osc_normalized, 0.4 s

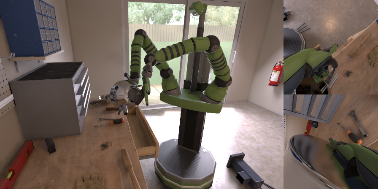R 651 -225 207, 70 72 -3, 43 -45 -78, 31, tips 63 122 85, 27 162 112, 4 174 119. L 715 -167 242, 63 -53 -57, 20 -60 77, 0, tips 78 -110 91, 22 -38 68, 5 -40 63. Camera 1409 325 584, -80 -49 -35, -53 85 1

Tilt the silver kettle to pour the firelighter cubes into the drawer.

[-0.142, 0.017, -0.039, -0.334, 0.181, 0.167, 0.46, 0.000, 0.000, 0.000, 0.000, 0.000, 0.000, 0.000, 0.000, 0.000, -0.173, 0.071, -0.141, -0.338, 0.184, 0.180, 1.00, 0.000, 0.000, 0.000, 0.003, 0.000, -0.008, 0.000, 0.000, 0.000]
